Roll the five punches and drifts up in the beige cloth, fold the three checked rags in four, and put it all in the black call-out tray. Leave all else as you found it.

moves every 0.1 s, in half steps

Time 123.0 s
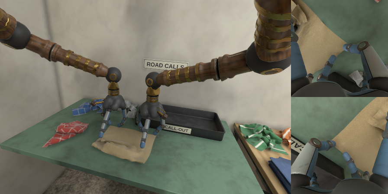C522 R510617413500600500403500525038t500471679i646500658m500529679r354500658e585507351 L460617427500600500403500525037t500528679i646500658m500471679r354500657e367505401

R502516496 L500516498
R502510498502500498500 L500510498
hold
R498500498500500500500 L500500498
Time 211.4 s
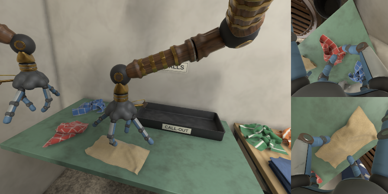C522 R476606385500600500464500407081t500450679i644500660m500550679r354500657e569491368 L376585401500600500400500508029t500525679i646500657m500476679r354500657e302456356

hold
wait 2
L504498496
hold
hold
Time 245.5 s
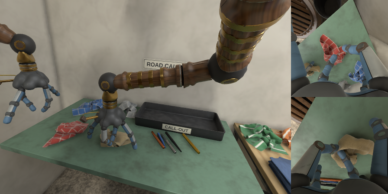C522 R465615385500600501525499597000t500486675i615500677m500504671r385500677e562519359 L376585400500600500400500508029t500525679i646500657m500476679r354500657e302456356

R497506484
R500500494
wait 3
Ri501500500m500478483r499500500
Rt500512492i508500496m500487490r492500496
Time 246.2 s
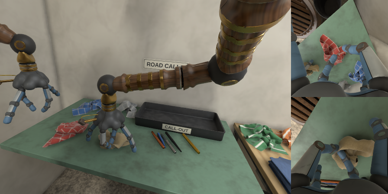C522 R464617383500600500525500597000t500486675i615500677m500504671r385500677e562519358 L376585400500600500400500508029t500525679i646500657m500476679r354500657e302456356

Rt500500499i517500491m500506502r480500489
Rt500491503i522500487m500519507r478500487
Rt500489504i518500489m500522508r479500486
Ri514500490m500519507r486500490
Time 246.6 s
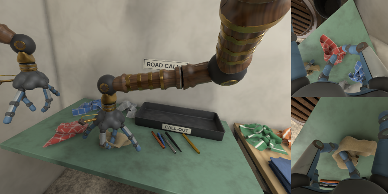C522 R464617383500600500525500597012t500482676i633500667m500513674r365500666e562519358 L376585400500600500400500508029t500525679i646500657m500476679r354500657e302456356

Rt500496502i510500492m500508503r491500493
hold
hold
R500488494
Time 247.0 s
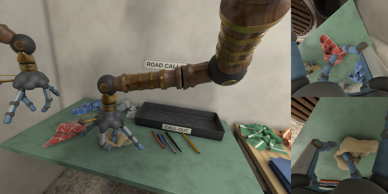C522 R464617383500600500525500597031t500475679i645500658m500525679r354500657e562519358 L376585400500600500400500508029t500525679i646500657m500476679r354500657e302456356

R501474488
R501460480
R503452476500498500500
R511462479500486500500e513474511
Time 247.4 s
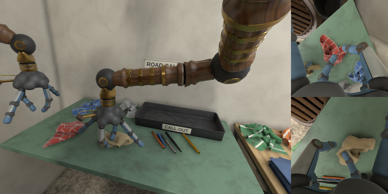C522 R464609379500600501524499597031t500475679i646500658m500525679r354500658e565517358 L376585400500600500400500508029t500525679i646500657m500476679r354500657e302456356

R517476483498474500500
R527482483498468500500
R535480482500468500500
R543480480500470500500
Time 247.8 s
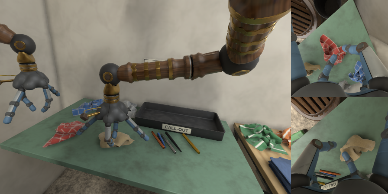C522 R469605376500600500505500600031t500475679i646500658m500525679r354500658e570511359 L376585401501600500400501508029t500525679i646500657m500476679r354500657e302456356

R549480479498470500500e538460496
R553482477498468500500e542456494
R555482477500468500500e545458488
R555484477500470500500e543460486
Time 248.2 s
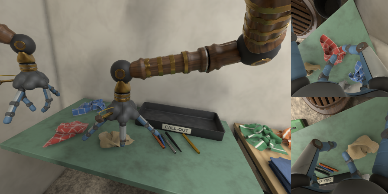C522 R481600371500600500478499598031t500475679i646500658m500525679r354500658e581502357 L376585400501600500400501508029t500525679i646500657m500476679r354500657e302456356

R553486479498470498500
R549488483498470498500
R545490487500470500500
R545492487500468500500
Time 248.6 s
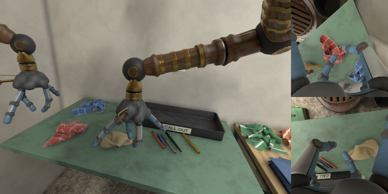C522 R492598368500600500456500590031t500475679i646500658m500525679r354500658e589493354 L376585400501600500400501508029t500525679i646500657m500476679r354500657e302456356

R543494488500468500500e522458493
R541494488500470500500
R541492490498470500500
R541494490498470500500
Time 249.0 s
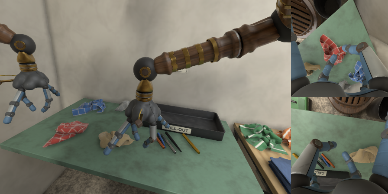C522 R501596366500600500435500576031t500475679i646500658m500525679r354500658e595484351 L376585400500600500400500508029t500525679i646500657m500476679r354500657e302456356

R541494490500470500500
R540496492500470500500
R539496492500468500500e512458495
R538496494500468498500
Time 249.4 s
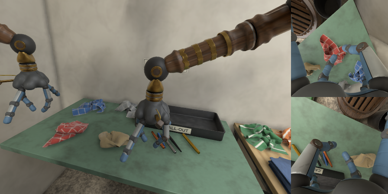C522 R509595364500600500419500558031t500475679i646500658m500525679r354500658e600476349 L376585400500600500400500508029t500525679i646500657m500476679r354500657e302456356

R538498496500470498500
R530498496500478500500
R522498495500486500500
R510498497500492500500
